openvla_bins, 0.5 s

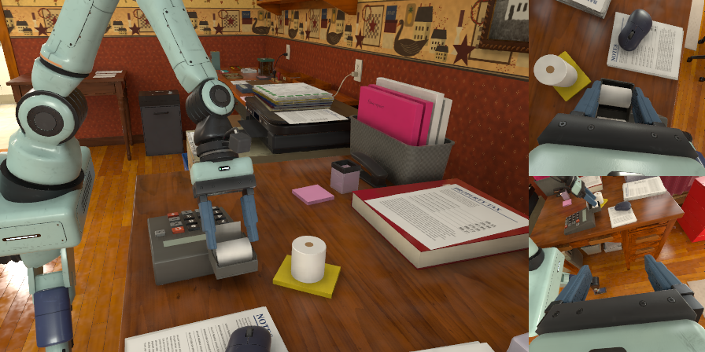R -558 49 303, 79 44 42, 25 39 -88, 94. L -51 98 591, 18 98 -13, -94 13 -31, 56. Camera 411, 0 -92 -39

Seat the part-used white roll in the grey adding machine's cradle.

128 128 128 128 128 128 255 128 128 128 128 128 128 189
